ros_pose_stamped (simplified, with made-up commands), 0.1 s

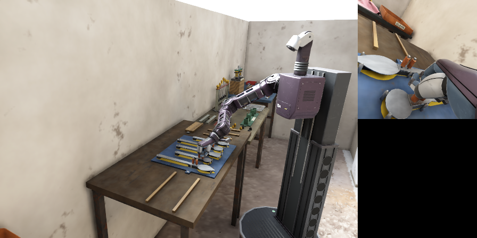R 565 6 854, 29 19 -94, 93 18 32, 0, tips 29 54 86, 17 36 53, 5 34 52, -8 32 49, -19 32 46. Base. Camera 922 1104 1462, -19 -93 -32, -98 20 1
pose: {position: {x: 0.5654, y: 0.0055, z: 0.8537}, orientation: {x: 0.617, y: 0.767, z: 0.168, w: 0.055}}
gripper: {position: 0.0000}
thumb: {thumb_x: 0.0288, thumb_y: 0.0545, thumb_z: 0.0857}
index: {index_x: 0.0174, index_y: 0.0356, index_z: 0.0530}
middle: {middle_x: 0.0046, middle_y: 0.0343, middle_z: 0.0524}
ring: {ring_x: -0.0083, ring_y: 0.0320, ring_z: 0.0485}
little: {little_x: -0.0186, little_y: 0.0316, little_z: 0.0458}
base: {forward: 0.0000, left: 0.0000, turn_left: 0.000}

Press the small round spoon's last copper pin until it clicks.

pose: {position: {x: 0.5637, y: 0.0053, z: 0.8379}, orientation: {x: 0.620, y: 0.766, z: 0.163, w: 0.046}}
thumb: {thumb_x: 0.0289, thumb_y: 0.0548, thumb_z: 0.0856}
index: {index_x: 0.0175, index_y: 0.0355, index_z: 0.0530}
middle: {middle_x: 0.0053, middle_y: 0.0331, middle_z: 0.0540}
ring: {ring_x: -0.0085, ring_y: 0.0317, ring_z: 0.0487}
little: {little_x: -0.0182, little_y: 0.0309, little_z: 0.0462}
base: {forward: 0.0001, left: 0.0000, turn_left: 0.000}
